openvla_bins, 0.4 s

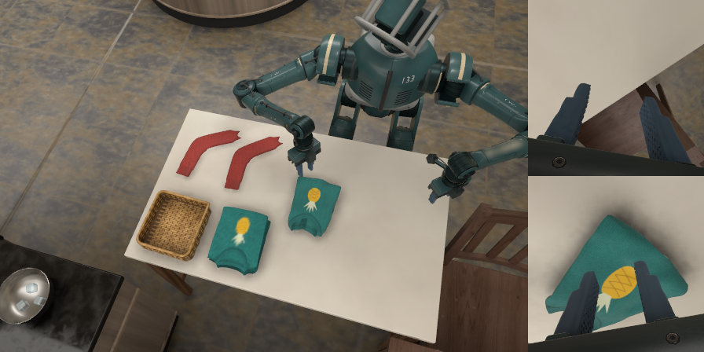R 150 -22 1468, 11 65 75, 81 -50 31, 36. L 572 65 1318, 9 46 89, 91 -39 12, 50. Base. Camera 1407, -8 -46 -88

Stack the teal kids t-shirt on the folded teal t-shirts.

123 130 131 120 93 83 83 128 128 128 128 128 128 115 128 128 128
